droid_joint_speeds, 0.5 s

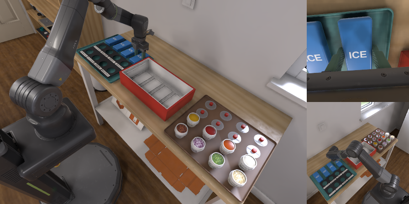R joints -19 59 63 0 59 19, 670 146 23, -1 0 -100, 0 -100 0, 56. Torso joints 492. Base. Camera 55 -548 689, 48 42 -77, 72 -69 7

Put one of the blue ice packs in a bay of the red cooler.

[0.07, -0.30, 0.10, -0.02, 0.19, -0.06, 0.59, 0.000, 0.000, 0.000, 0.000]
